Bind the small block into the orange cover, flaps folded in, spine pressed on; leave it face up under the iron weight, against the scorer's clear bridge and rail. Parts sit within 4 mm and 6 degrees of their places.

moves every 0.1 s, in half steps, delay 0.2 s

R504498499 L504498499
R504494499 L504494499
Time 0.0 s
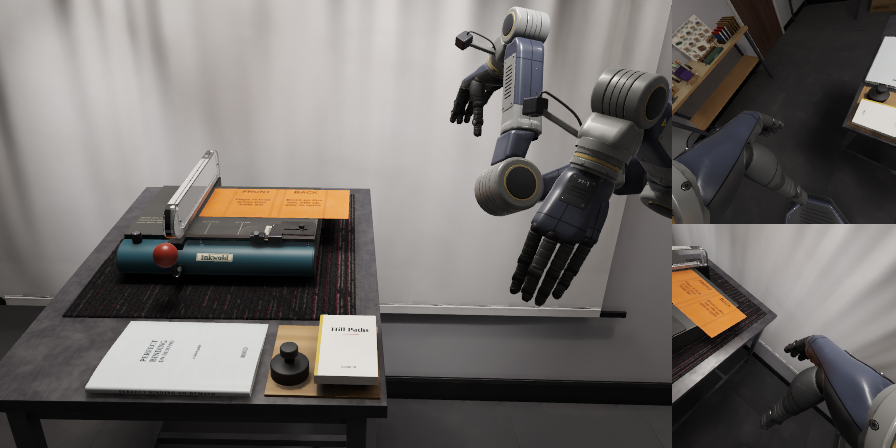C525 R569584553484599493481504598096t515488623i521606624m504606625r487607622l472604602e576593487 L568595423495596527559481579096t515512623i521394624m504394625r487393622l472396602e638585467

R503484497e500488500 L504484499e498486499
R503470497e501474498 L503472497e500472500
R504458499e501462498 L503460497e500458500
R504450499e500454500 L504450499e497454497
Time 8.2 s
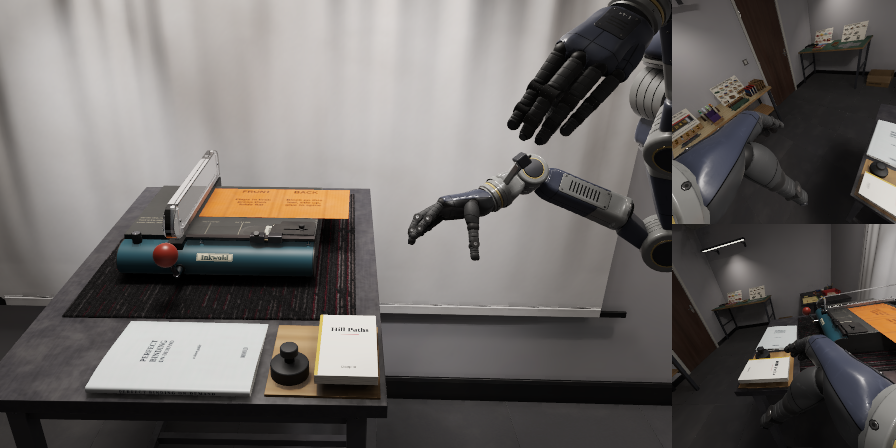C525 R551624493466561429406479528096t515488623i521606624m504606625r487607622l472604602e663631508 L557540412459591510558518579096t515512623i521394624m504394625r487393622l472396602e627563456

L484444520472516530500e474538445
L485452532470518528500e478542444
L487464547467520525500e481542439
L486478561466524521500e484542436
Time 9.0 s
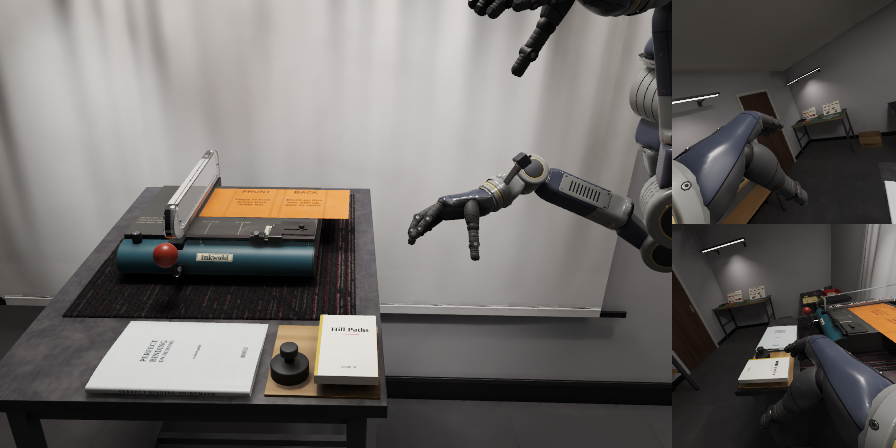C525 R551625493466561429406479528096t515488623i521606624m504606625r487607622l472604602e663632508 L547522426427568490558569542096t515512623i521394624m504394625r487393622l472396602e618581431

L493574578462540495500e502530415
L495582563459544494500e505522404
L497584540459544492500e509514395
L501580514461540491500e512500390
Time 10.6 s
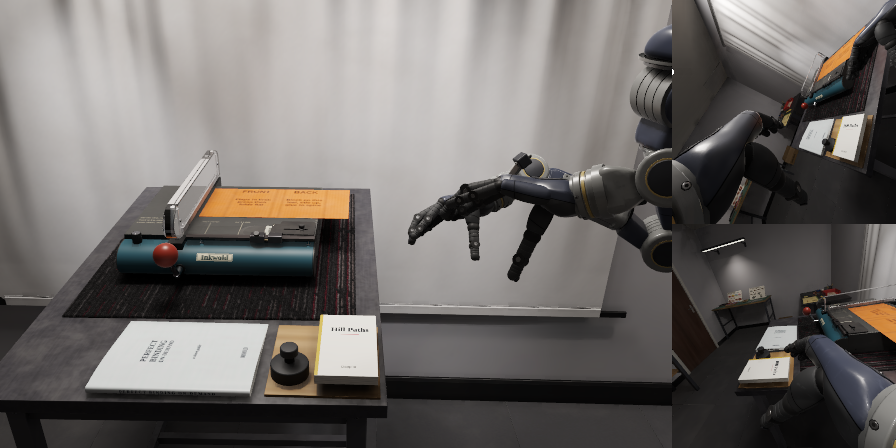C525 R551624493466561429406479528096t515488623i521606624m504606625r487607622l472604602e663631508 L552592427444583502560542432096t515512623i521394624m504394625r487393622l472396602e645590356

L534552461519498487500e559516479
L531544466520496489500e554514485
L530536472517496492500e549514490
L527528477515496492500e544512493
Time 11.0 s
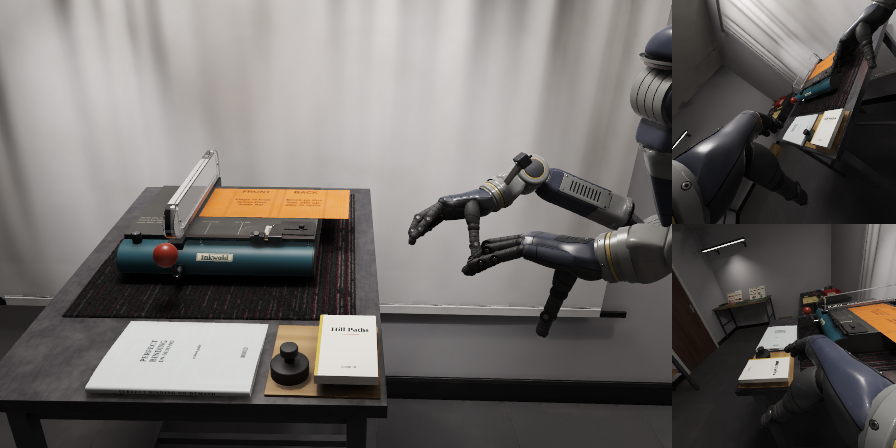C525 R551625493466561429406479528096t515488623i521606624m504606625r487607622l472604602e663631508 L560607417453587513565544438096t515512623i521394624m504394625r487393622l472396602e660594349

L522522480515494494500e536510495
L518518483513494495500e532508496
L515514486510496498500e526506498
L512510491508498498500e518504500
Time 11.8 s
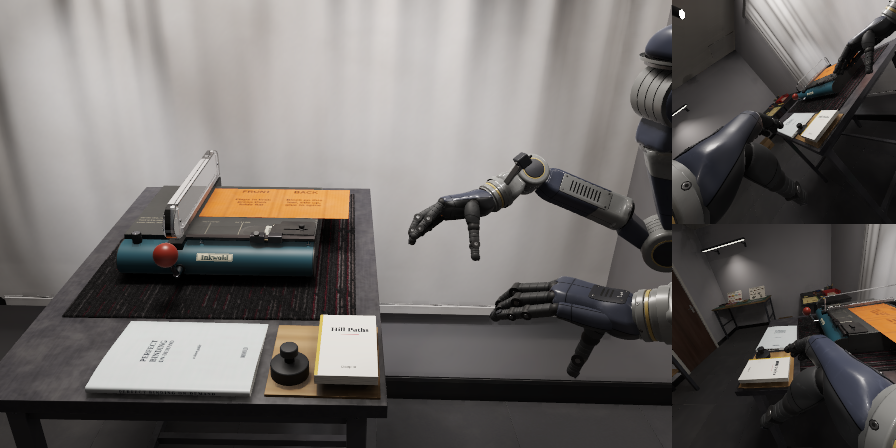C525 R551624493466561429406479528096t515488623i521606624m504606625r487607622l472604602e663631508 L568616410458587527572550451096t515512623i521394624m504394625r487393622l472396602e675599347

L502498501500500500500
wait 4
L504498501
hold
hold
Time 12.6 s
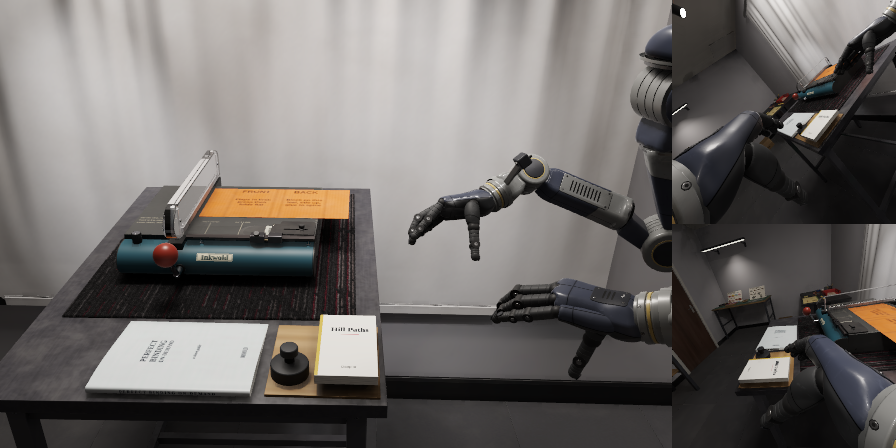C525 R551624493466561429406479528096t515488623i521606624m504606625r487607622l472604602e663631508 L568616409458587528572550452096t515512623i521394624m504394625r487393622l472396602e675599347

hold
Lt503498501i500498499
Lt530479502i501490496m500493499r500498499
Lt555449491i503474485m500482496r499488496l498497498
Lt555422471i505467477m500469489r497480491l494491493
Lt521412454i505472477m500463480r496468480l490485487
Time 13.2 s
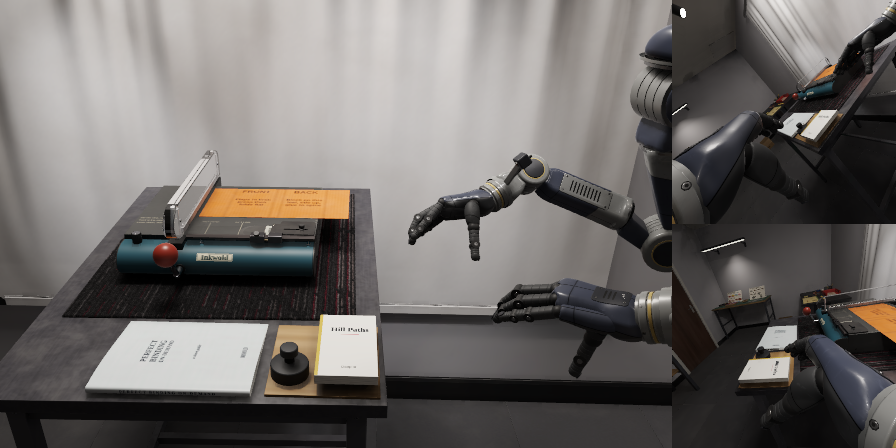C525 R551624493466561429406479528096t515488623i521606624m504606625r487607622l472604602e663631508 L568616409458587528572550452096t523508625i521393624m504392625r487393621l472396602e676599347

Lt490432460i503483483m500476485r496476482l490483483
Lt480462477i501492492m501488490l493489488
Lt488488494i500499498m501496496r499499499l497497496
Lt493503505i494520517m500515511r500508508l499498498
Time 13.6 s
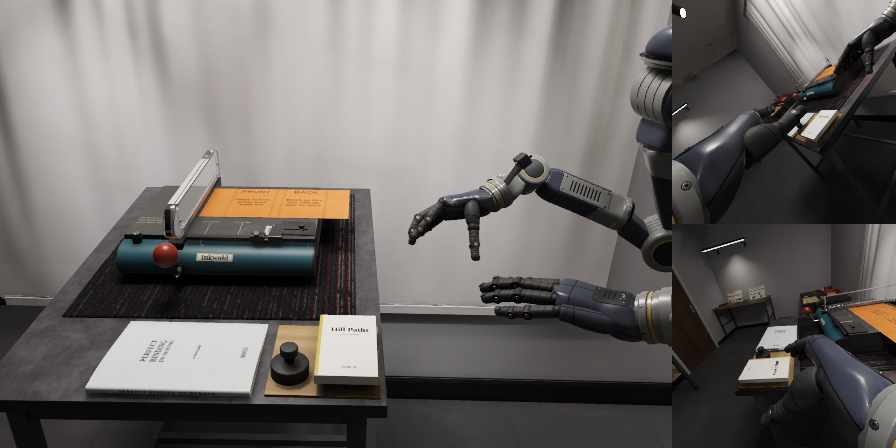C525 R551624493466561429406479528096t515488623i521606624m504606625r487607622l472604602e663631508 L568616409458587528572550452041t573412583i526361602m504352608r484361604l463384593e676599347

Lt492518511i490553529m499563520r502541520l502517511
Lt484532511i491580524m500598492r505584504l509556511
Lt473542502i497570509m502584456r507589462l515577485
Lt471539496i500540499m506542452r505555448l513559459
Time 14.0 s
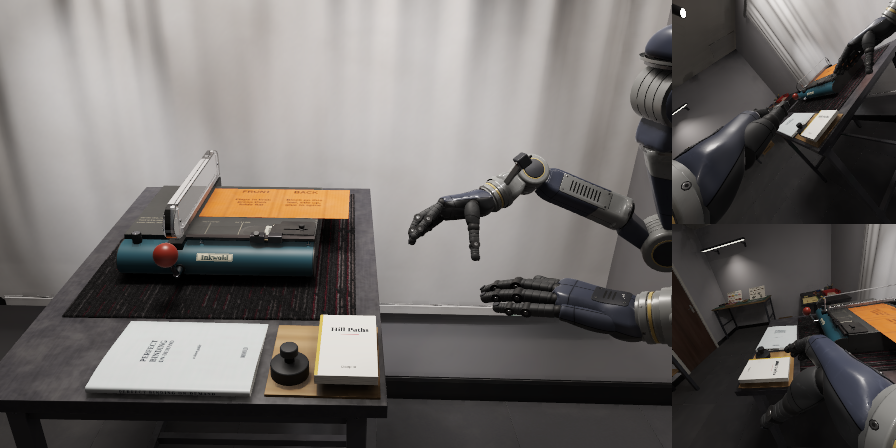C525 R551624493466561429406479528096t515488623i521606624m504606625r487607622l472604602e663631508 L568616409458587528572550452015t557405583i520379617m504372620r483372612l461384593e676599347

Lt478527493m503509476r503517463l510524460
Lt488513495i500506499m500501493l504503483
Lt495504497r500501495l501500495
Lt498501498i501504499l500499497 B501499499
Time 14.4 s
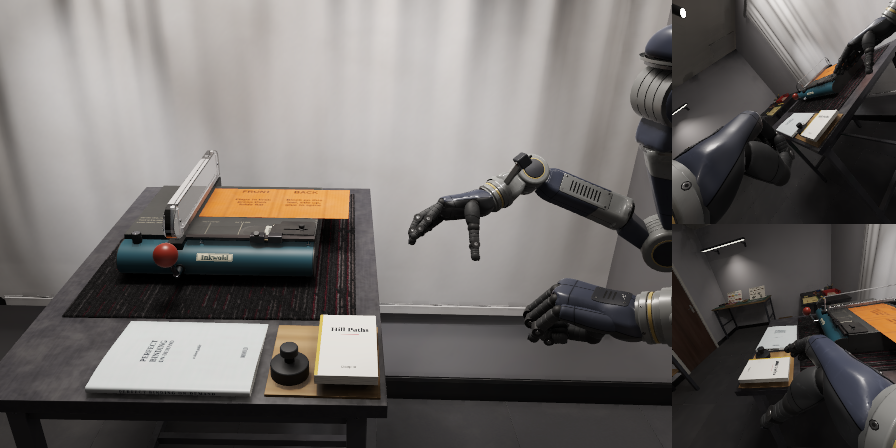C525 R551624493466561429406479528096t515488623i521606624m504606625r487607622l472604602e663631508 L568616409458587528572550452000t527452585i516446626m506456577r490459571l477462566e676599347

B503494497
B507487494
B511480491
B515474487
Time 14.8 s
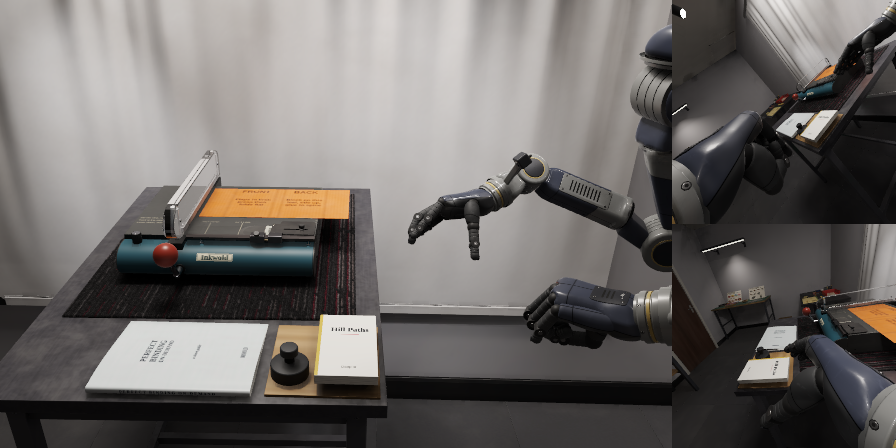C525 R551624494465562429406479528096t515488623i521606624m504606625r487607622l472604602e662631509 L567616410458586528572550452000t521455581i517451625m506456575r490460566l478461560e674599348

B519467484
B522461481
B525456478
B527452476
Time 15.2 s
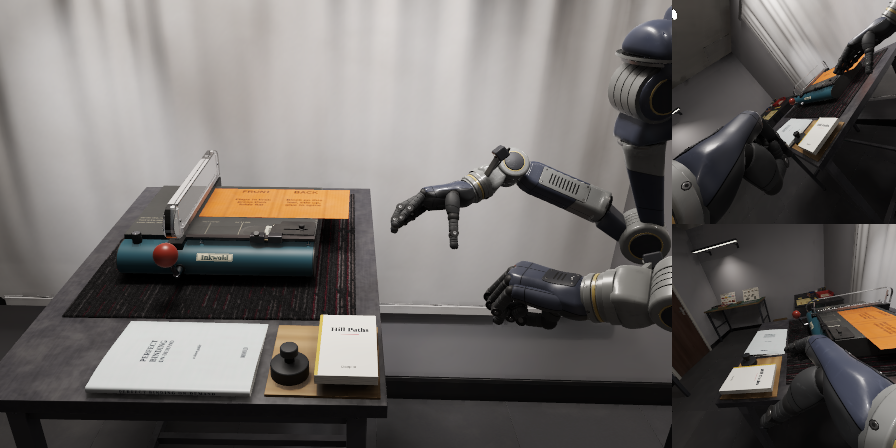C525 R541624507463562431407479532096t515488623i521606624m504606625r487607622l472604602e654631518 L555616423459586530570550449000t521455580i517452625m506456575r490460566l478461560e660599357

B529448474
B531444473
L502498506 B532442471
B533440470
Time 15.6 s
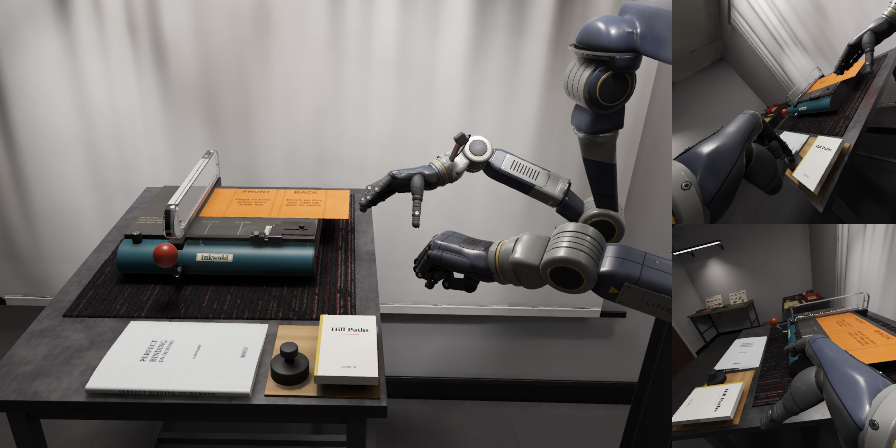C525 R526624533458562434410479538096t515488623i521606624m504606625r487607622l472604602e639631536 L534616448462586532566550444000t521455580i517452625m506456575r490460566l478461560e634599375

B534439470
B534439470
B533440470
B532441471
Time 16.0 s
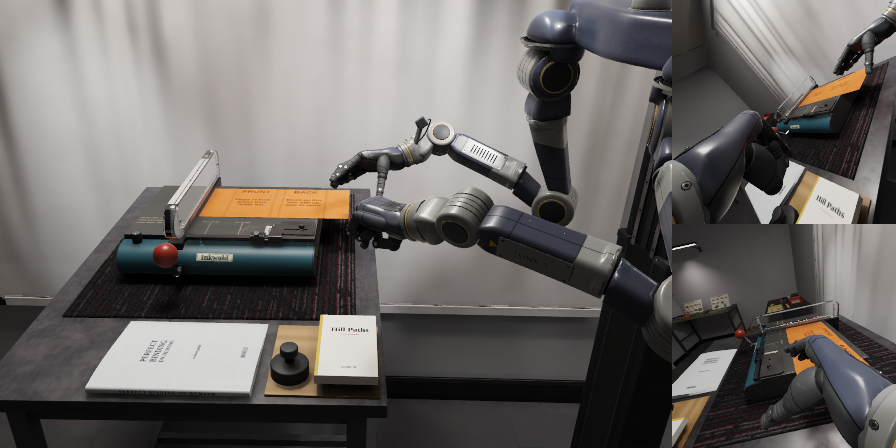C525 R510624567452561438414479546096t515488623i521606624m504606625r487607622l472604602e623631559 L510616482465587536561550438000t521455580i517452625m506456575r490460566l478461560e603599399

B531443473
B530447474
B528451476
B525456478
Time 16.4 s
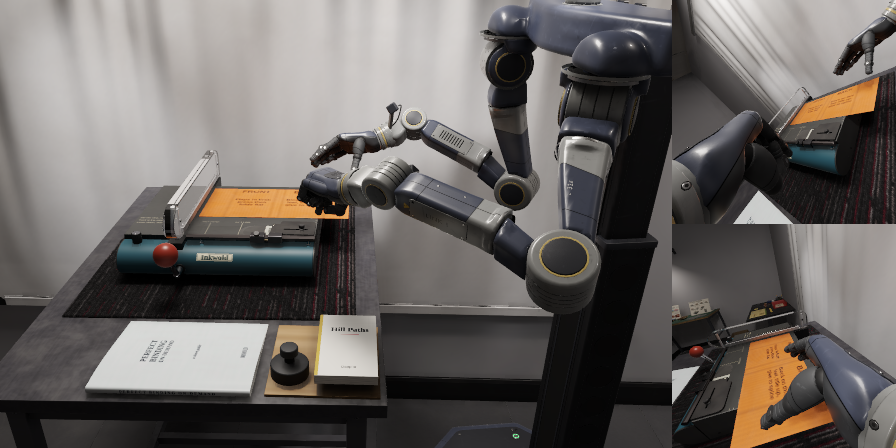C525 R497625602447561442418479554096t515488623i521606624m504606625r487607622l472604602e609631584 L490616517468587538555550433000t521455580i517452625m506456575r490460566l478461560e575599427

B522461480
B519466483
B515472487
B511479490
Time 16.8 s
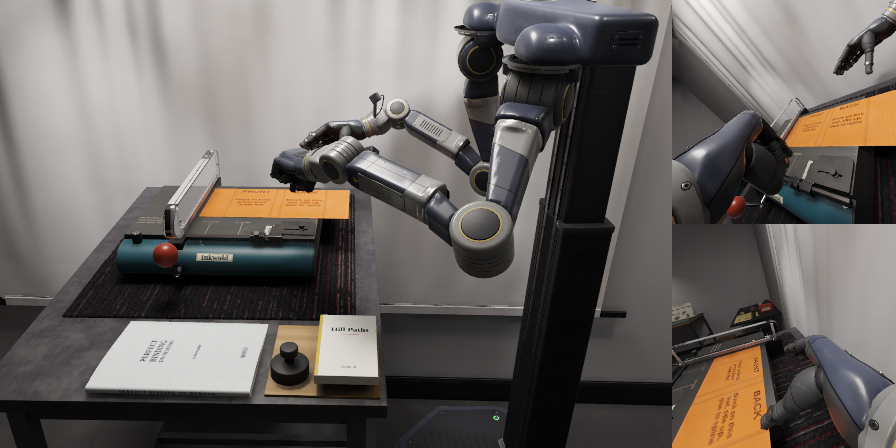C525 R489625630443561446422480559096t515488623i521606624m504606625r487607622l472604602e600631604 L476616546471587540550550429000t521455580i517452625m506456575r490460566l478461560e555599449

B508487493
B504494496
hold
hold
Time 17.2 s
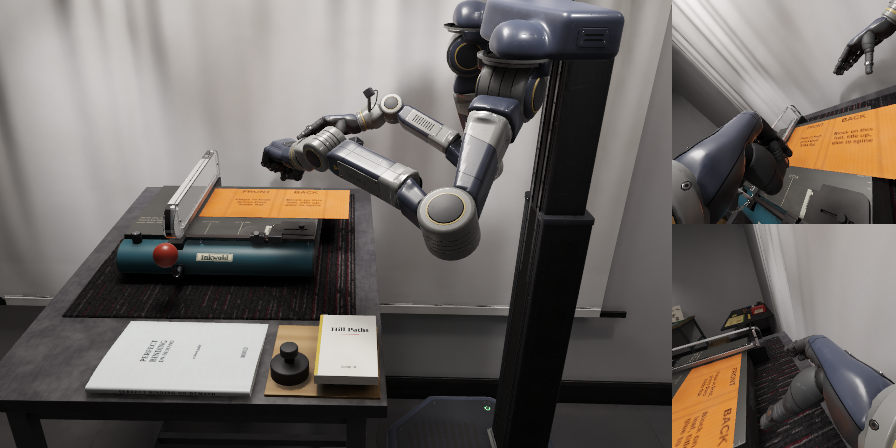C525 R487625644441561448424480562096t515488623i521606624m504606625r487607622l472604602e596631614 L470616560472587541548550427000t521455580i517452625m506456575r490460566l478461560e546599461

hold
hold
hold
hold
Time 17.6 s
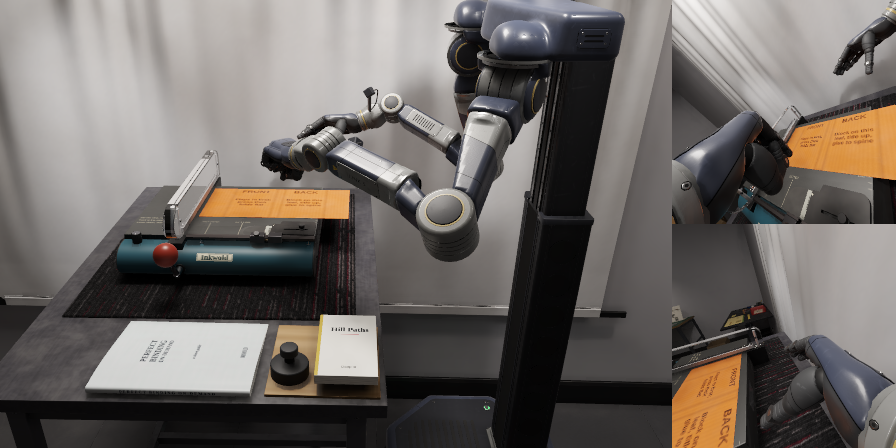C525 R487624643441561448424479562096t515488623i521606624m504606625r487607622l472604602e596631614 L471616560472586542547550428000t521455580i517452625m506456575r490460566l478461560e545599461

hold
hold
E503501
E521508
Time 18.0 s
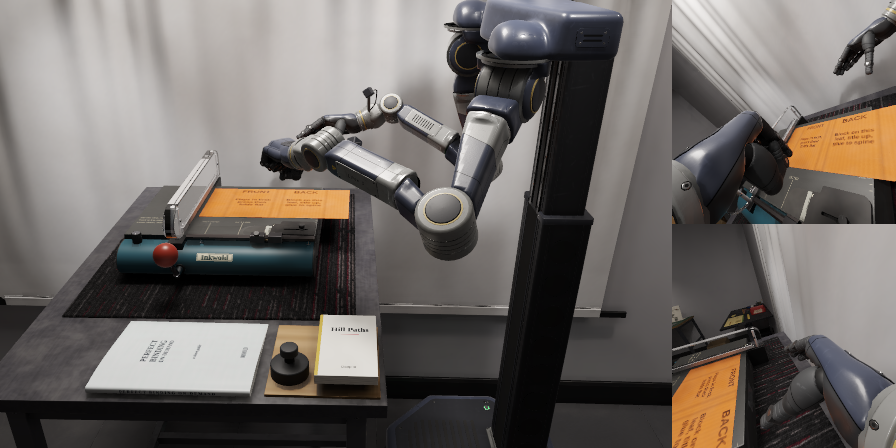C525 R487625644441561448424479562096t515488623i521606624m504606625r487607622l472604602e596631614 L470616560472587542547550428000t521455580i517452625m506456575r490460566l478461560e545599461

E552519
E585532
E609541
E616543
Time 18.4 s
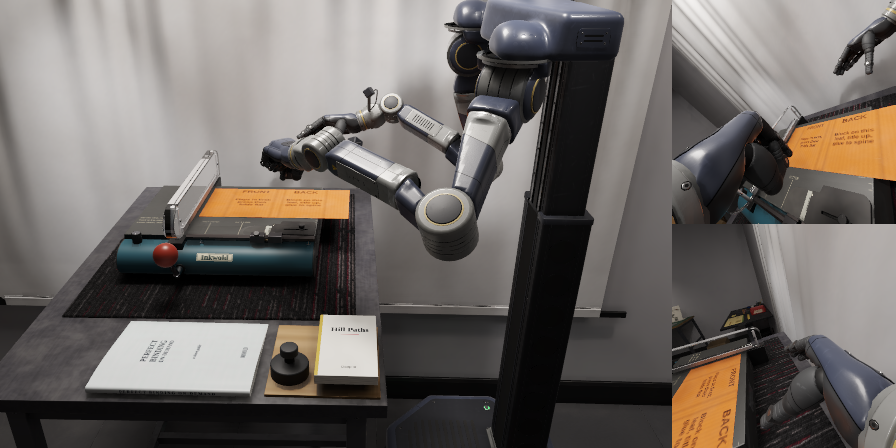C525 R487624644441561448424479562096t515488623i521606624m504606625r487607622l472604602e596631614 L470616560472587542547550428000t521455580i517452625m506456575r490460566l478461560e545599461

E604539
E574528
hold
hold
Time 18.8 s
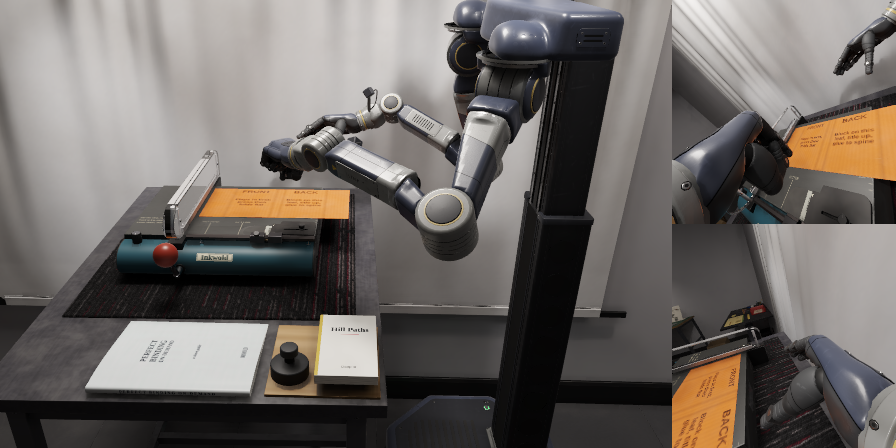C525 R487624644441561448424479562096t515488623i521606624m504606625r487607622l472604602e596631614 L470616560472587542547550428000t521455580i517452625m506456575r490460566l478461560e545599461

hold
hold
hold
hold
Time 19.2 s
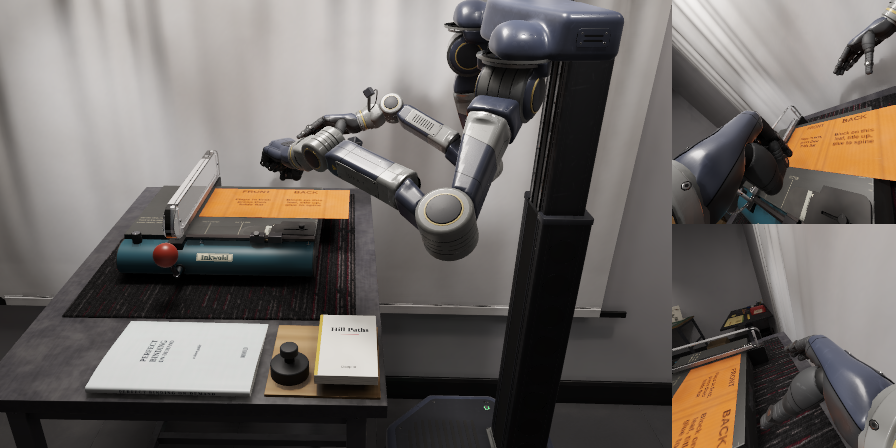C525 R487624644441561448424479562096t515488623i521606624m504606625r487607622l472604602e596631614 L470616560472587542547550428000t521455580i517452625m506456575r490460566l478461560e545599461

hold
L481528509496510498500
L457558518492520496500
L443572521490526495500
L443578523490528495500
L455574522492524498500
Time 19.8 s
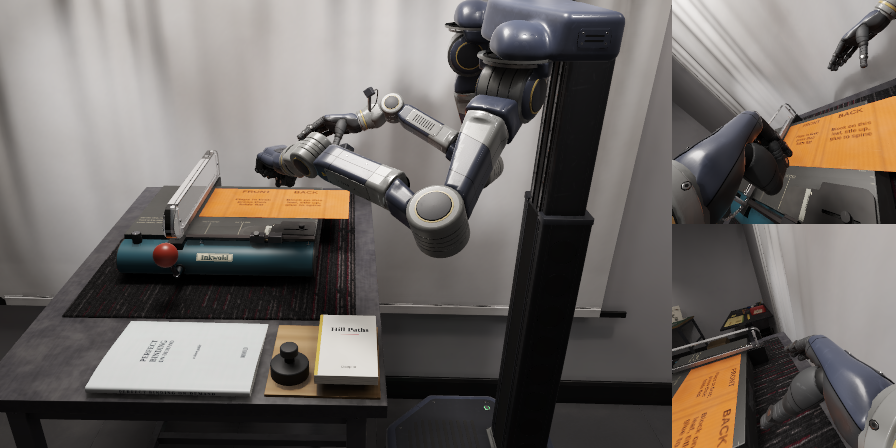C525 R487624644441561448424479562096t515488623i521606624m504606625r487607622l472604602e596631614 L466622562477588541543547423000t521455580i517452625m506456575r490460566l478461560e540599465

L471564518494518500500
L487550513e482508535
L499536512500502500500e493508520
L505520516
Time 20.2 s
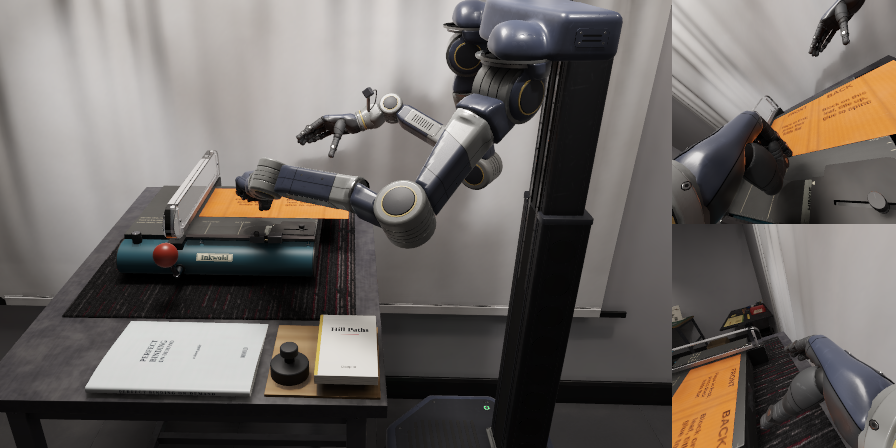C525 R486625644441561448424479562096t515488623i521606624m504606625r487607622l472604602e596631614 L455639566487591539529541414000t521455580i517452625m506456575r490460566l478461560e530602478

L509506525
L508498529
L508498529
L505498518
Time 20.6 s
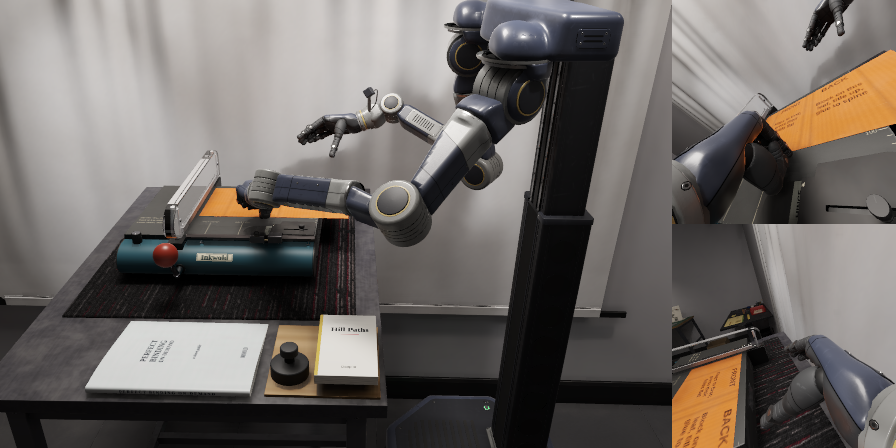C525 R487624644441561448424479562096t515488623i521606624m504606625r487607622l472604602e596631614 L456644570488591539528541413000t521455580i517452625m506456575r490460566l478461560e529603482

hold
hold
hold
hold
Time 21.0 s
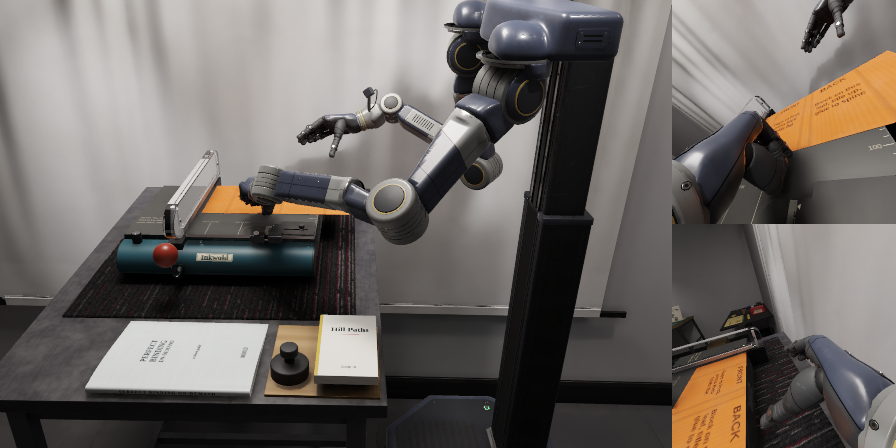C525 R487625644441561448424479562096t515488623i521606624m504606625r487607622l472604602e596631614 L456644575488591539528541413000t521455580i517452625m506456575r490460566l478461560e528603483

R514506501500498500500 L492498502
R526514499 L484498507
R536522500500496500500 L489498515
R544526500500496500500 L501498522
R548528499500496500500 L507498526
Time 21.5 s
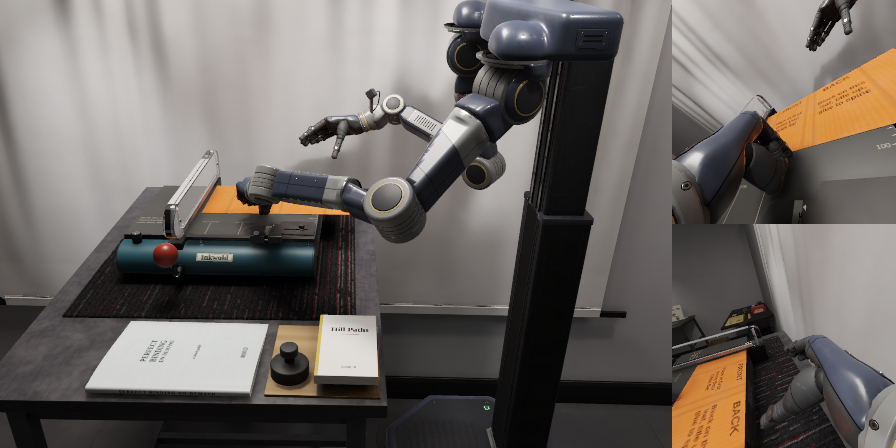C525 R489626644441562448424479561096t515488623i521606624m504606625r487607622l472604602e599631613 L454644575488591539528541413000t521455580i517452625m506456575r490460566l478461560e526603485

R546530497500494500500 L507500524
R540534492 L507500524500502500500e487492513
R533538488500496500500 L505498522
R523542479500496500500 L503484512
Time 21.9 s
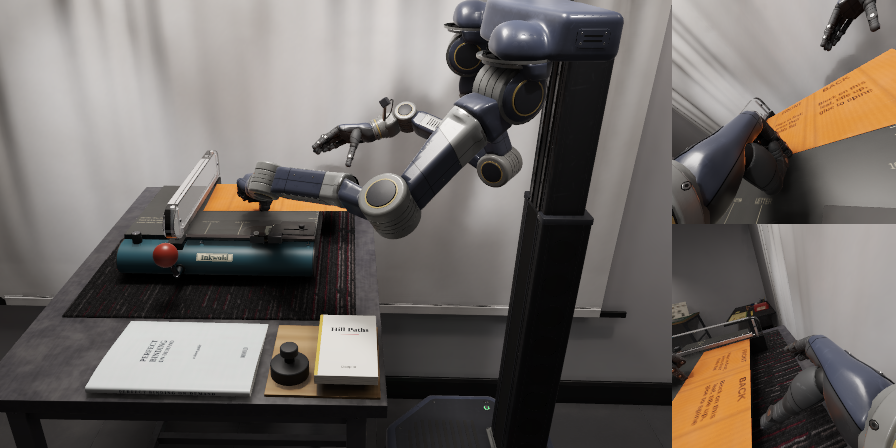C525 R499632643443562446422479558096t515488623i521606624m504606625r487607622l472604602e608628611 L454644580488591539528541413000t521455580i517452625m506456575r490460566l478461560e525603488

R513544475 L506472506
R508544472 L525476525502496502500
R502540470 L545488555504492502500
R501532476 L558494575504490502500e492492508
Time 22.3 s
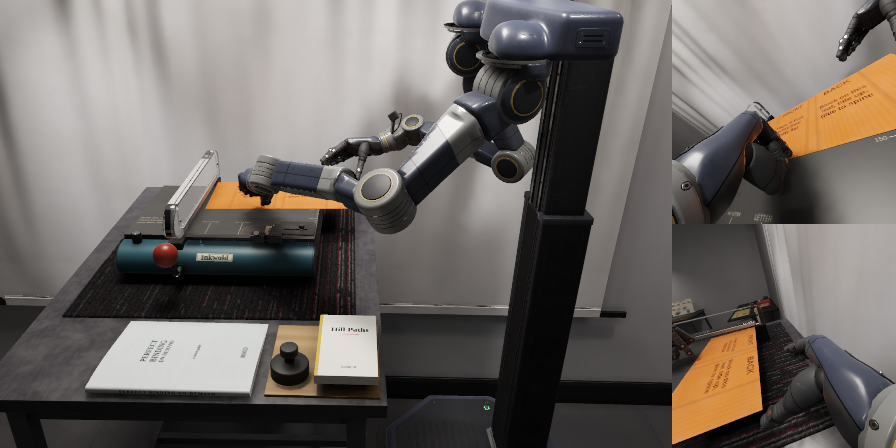C525 R504642639444562444420479557096t515488623i521606624m504606625r487607622l472604602e616624609 L455641584488591539527541413000t521455580i517452625m506456575r490460566l478461560e523600489

R501524482 L562498583504490502500e481482515
R501514490 L554504575504490502500
L543512558504492502500
L526520531504496500500
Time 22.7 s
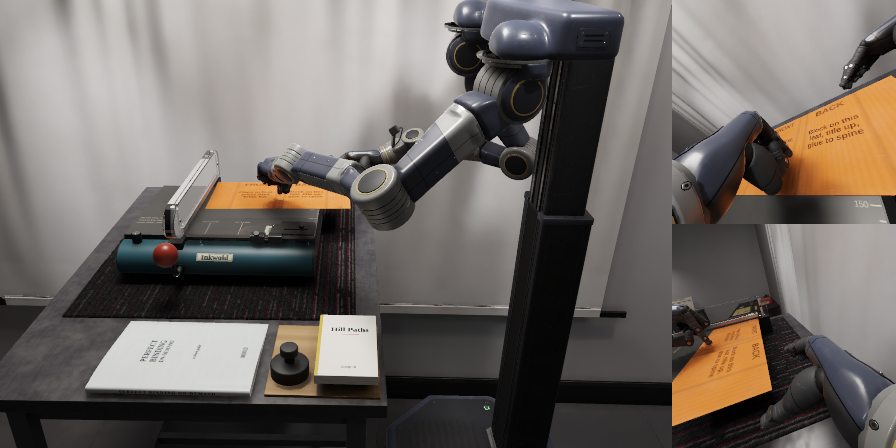C525 R504649634444562444420479557096t515488623i521606624m504606625r487607622l472604602e620622608 L466639599484590540533543416000t521455580i517452625m506456575r490460566l478461560e521599490

L512526507
L502516498
L502504498
hold
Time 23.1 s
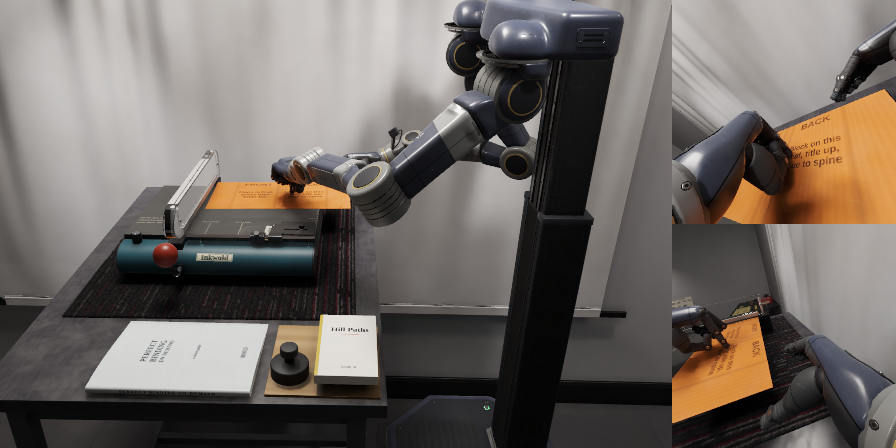C525 R504650634444562444420479557096t515488623i521606624m504606625r487607622l472604602e620622608 L471644607482589542535545418000t521455580i517452625m506456575r490460566l478461560e520600494

hold
hold
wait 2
R502498502 Li499501500
hold
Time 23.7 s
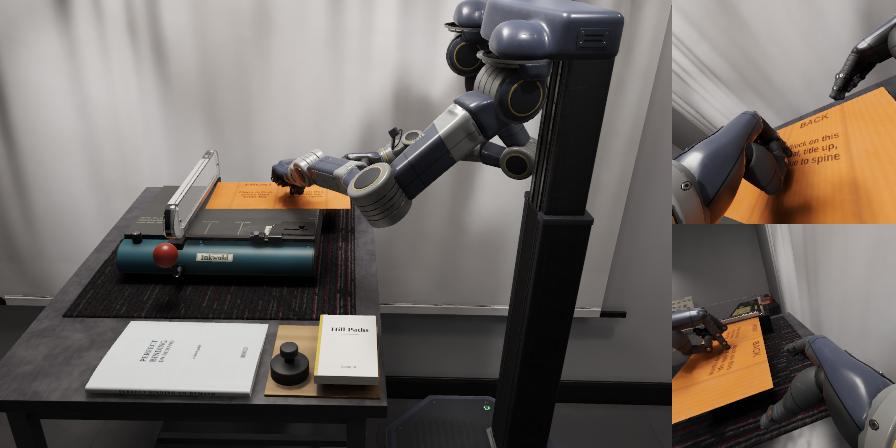C525 R504650634444562444420479557096t515488623i521606624m504606625r487607622l472604602e620622608 L471644607482589542535546418000t521455580i517452625m506456575r490460566l478461560e520600494

R502500500
Li500502499
hold
R486502495500496500500 Li500503499
R460506490500492500500 Li500502499
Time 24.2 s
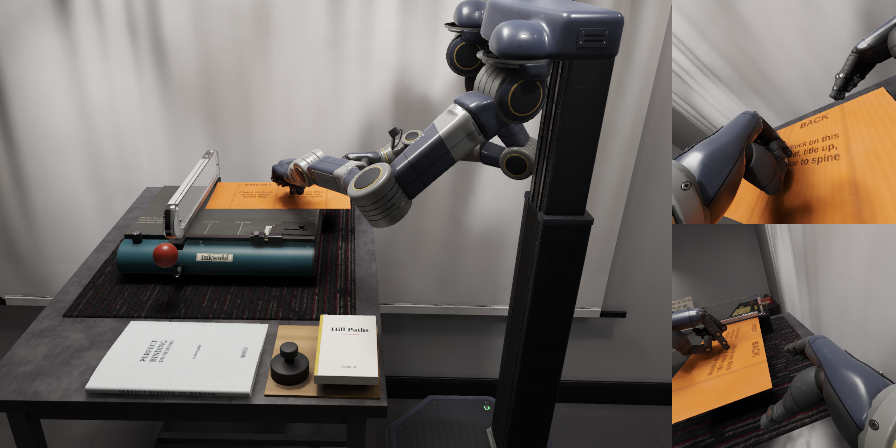C525 R504650634444562444420479557096t515488623i521606624m504606625r487607622l472604602e619622608 L471644607482589542535546418000t521455580i517452625m506456575r490460566l478461560e520600494

R455496489
R468470490504498498500 Li500503499
R481446489508502496500
R485432487510502497500 Li500503499
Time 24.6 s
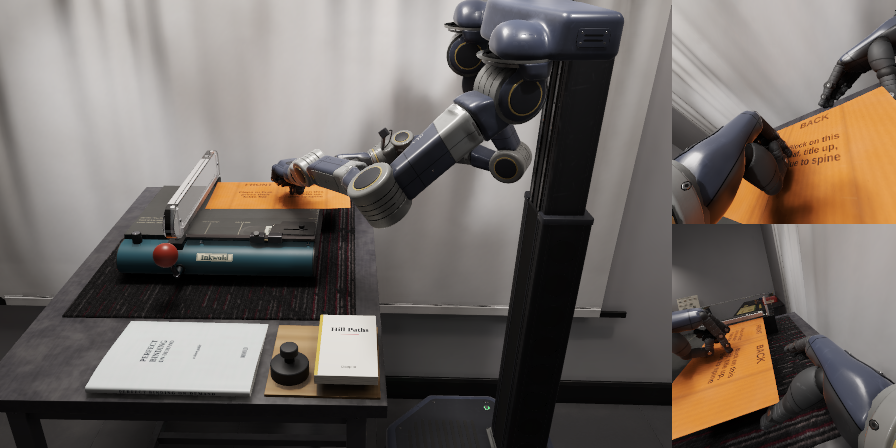C525 R496649632447562442418480554096t515487623i521606624m504606625r487607622l472604602e614625611 L471644607482589542535546418000t521455580i517452624m506456575r490460566l478461560e520600494

R479434485512502497500
R463444484516504495500 Li500502499
R449462481516506493500
R441484477516506493500 Li500501500
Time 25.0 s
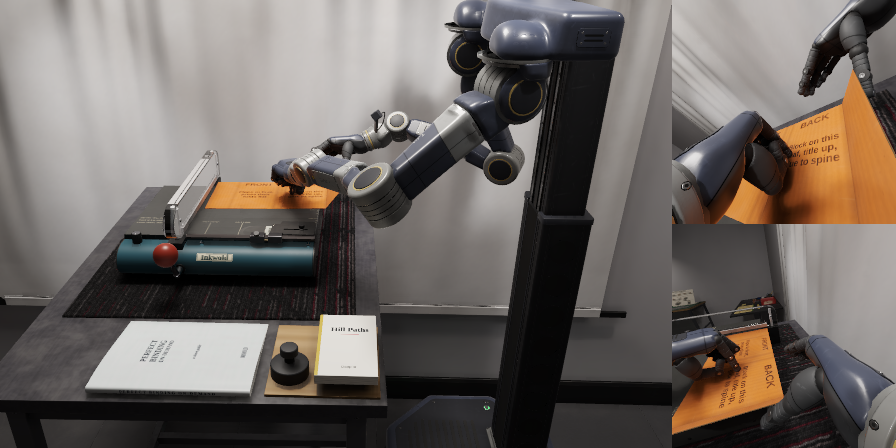C525 R491636630448568449418478553096t515487623i521606624m504606625r487607622l472604602e610627612 L471644607482589542535546418000t521455580i517452624m506456575r490460566l478461560e520600494

R449508477518508493500
R467528482516508493500t501501500
R491532489512506495500 Li500501499
R514524495
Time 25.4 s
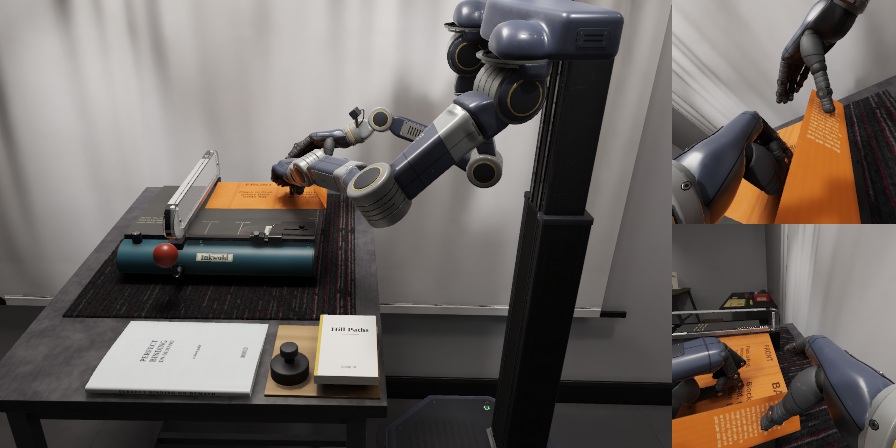C525 R480635625450577461420475554096t515487623i521606624m504606625r487607622l472604602e599631616 L471644607482589542535546418000t521455580i517453624m506456575r490460566l478461560e520600494

R522520499
R514524501502500500500 Li500503499
R506524500t498499500 Li500502500
R502520498 Li500503499
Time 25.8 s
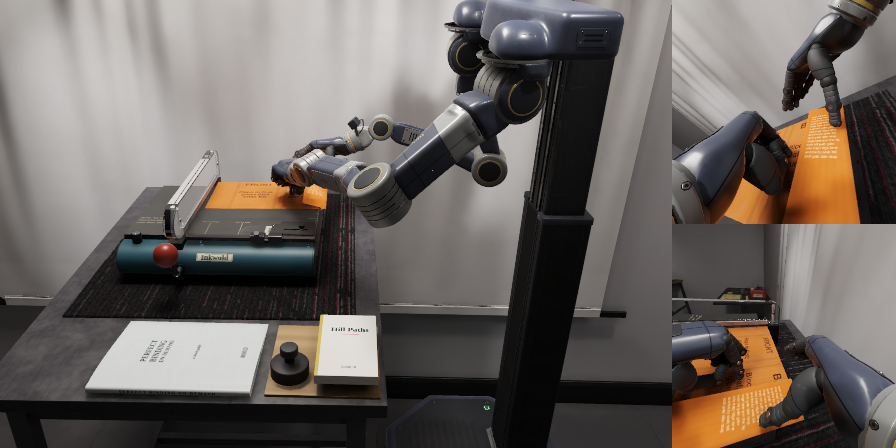C525 R481640625450579465420474555096t518489623i521606624m504606625r487607622l472604602e602630616 L471644607482589542535546418000t521455580i517452624m506456575r490460566l478461560e520600494

Rt493497499 Li500504499
Rt491497498 Li500503498
Rt490496498
Rt489496498
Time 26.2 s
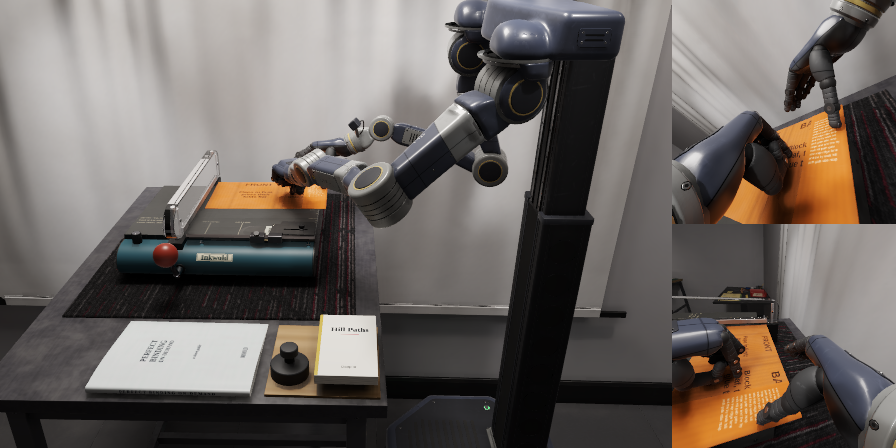C525 R482641625451579464420475555096t521490624i521606624m504606625r487607622l472604602e602630616 L471644607482589542535546418000t521455580i517453624m506456575r490460566l478461560e520600494

Rt490496498 Li499500500
Rt489496497 Li501505498
Rt488496497 Li500501500
Li501507497
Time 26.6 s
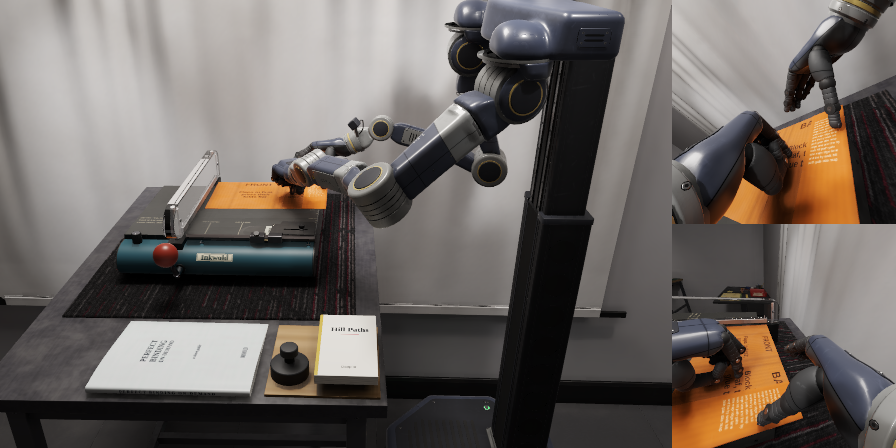C525 R481640625451579464420475555096t520489624i521606624m504606625r487607622l472604602e601630616 L471644607482589542535546418000t521455580i517452624m506456575r490460566l478461560e520600494

Rt487496497 Li501504498
Rt486496497 Li501506498
Rt485495496
Rt486495496 Li502510496
Rt488495496 Li502510495
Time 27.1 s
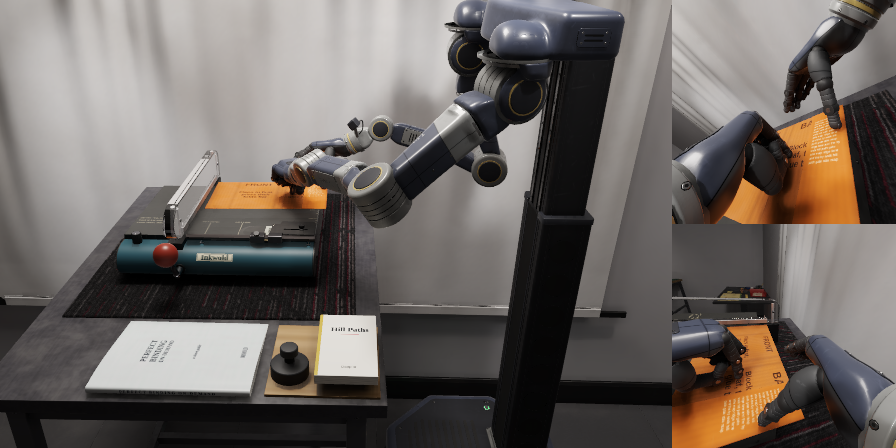C525 R481640625451579464420476555096t519489623i521606624m504606625r487607622l472604602e601630616 L471644607482589542535546418000t521455580i518454624m506456575r490460566l478461560e520600494

Rt492494497
Rt492494497 Li500509496
Rt492493497
Rt492493496
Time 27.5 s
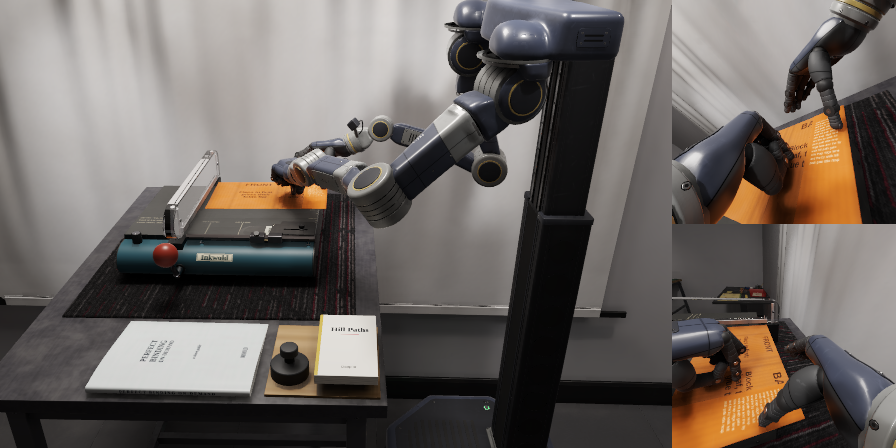C525 R481641625451579464420475555096t519489623i521606624m504606625r487607622l472604602e601630616 L471644607482589542535546419000t521455580i520459622m506456575r490460566l478461560e520600494

Li501508496
Rt492493496 Li500506496
R504500498t491492496 Li500504497
R502472502502500500500 Li500503498
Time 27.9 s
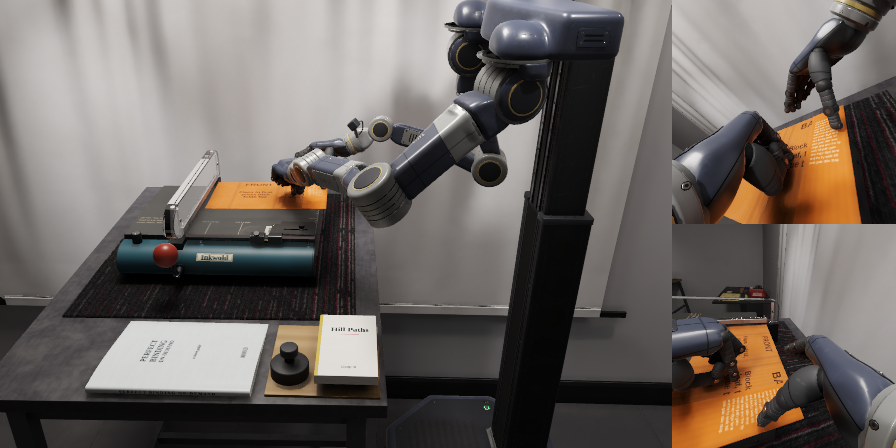C525 R481641625451579464420475555096t521489623i521606624m504606625r487607622l472604602e602630616 L471644607482589542535546418000t521456580i519460622m506456575r490460566l478461560e520600494

R483454521496502506500t493496498 Li500503499
R457460550487502511500t502502502
R440476569479504513500t504505504 L496496492
R432486574477506515500t502505503 L485480485498498500500i501504498
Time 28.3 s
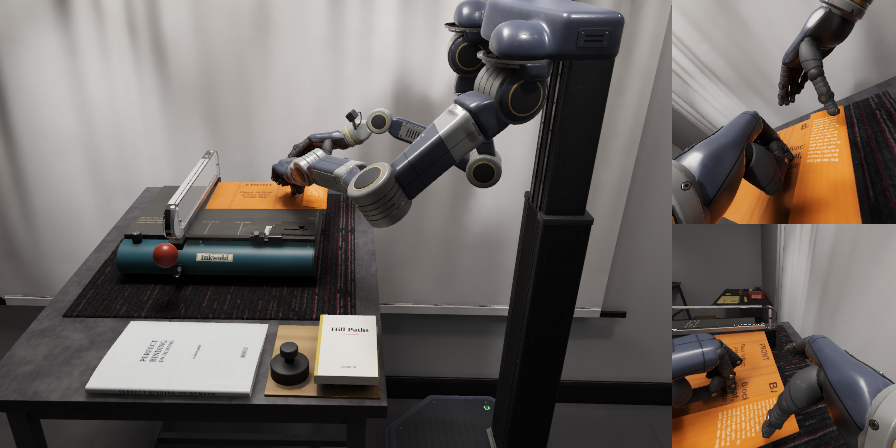C525 R478635628449578463421475556096t512482619i521606624m504606625r487607622l472604602e598631616 L471644607482589542535546418000t521456580i519460621m506456575r490460566l478461560e520600494

R426494568477504515500 L468472470500492500500i500502499e493480482
R419500558477502515500t500502501 L449482451500490500500i499498501
R412510541479500513500 L441494443500488500500i499496502
R406520525481498511500 L447498449500490500500i499496502
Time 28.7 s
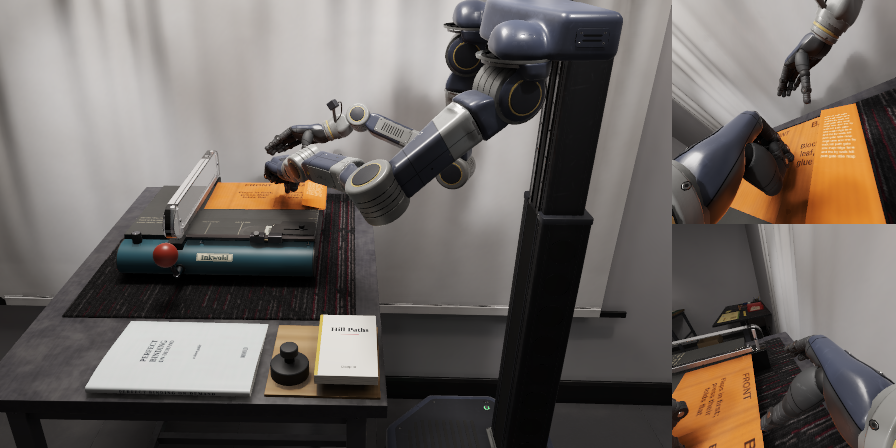C525 R462632643441564451425478562096t514487623i521606624m504606625r487607622l472604602e580633618 L466640602481589541538545420000t521456580i519461621m506456575r490460566l478461560e519598491

R405526513483496509500 L466504464500492502500i499497501
R404530505483494509500 L489514483
R406530503485494509500 L504520496i500498501
R410530503488494507500 L510520501
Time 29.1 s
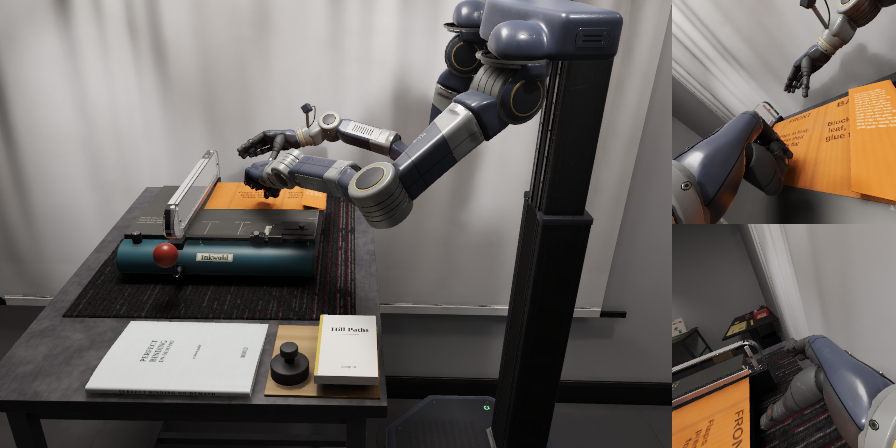C525 R440636648438552441425482563096t515488623i521606624m504606625r487607622l472604602e562630624 L455641593478589540544545422000t521456580i518455623m506456575r490460566l478461560e521597488

R420536500488496505500 L508514500i500498501
R438548493490498505500 L506508498
R455558485494500506500 Li499498501
R465550472496500504500
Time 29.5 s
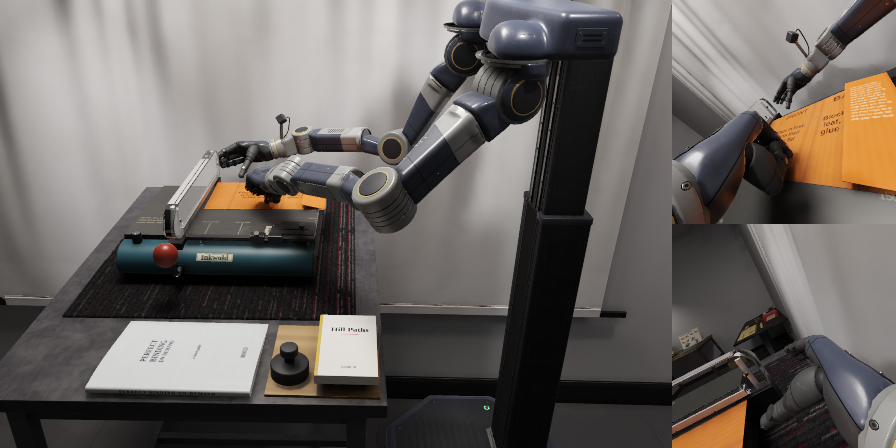C525 R421643648438541433423484561096t515488623i521606624m504606625r487607622l472604602e543621630 L456644592477589540543546423000t521456580i518453624m506456575r490460566l478461560e522600488

R473532452
R481506451
R488476463 Li500501500
R499452482502502498500
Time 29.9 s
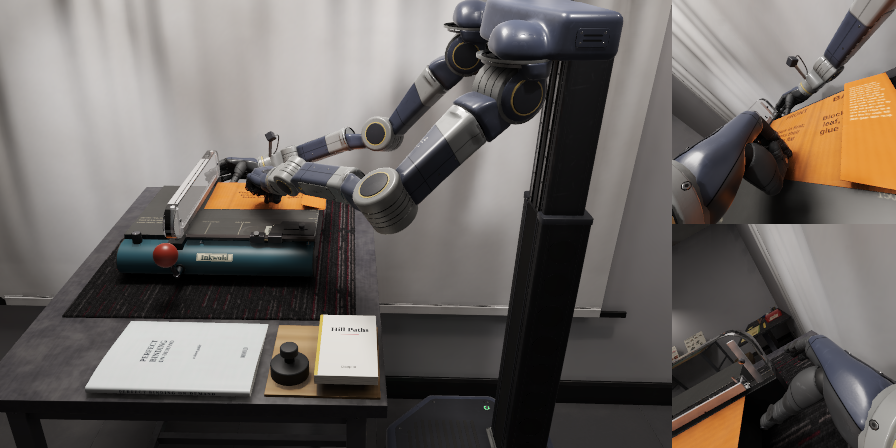C525 R413652641438537431423484561096t515488623i521606624m504606625r487607622l472604602e532613631 L456644592477589540544546423000t521456580i517452625m506456575r490460566l478461560e523600488

R509438490504504498500 Li500501500
R522438493510506495500
R538444494517512491500t501499500
R548456493519518489500
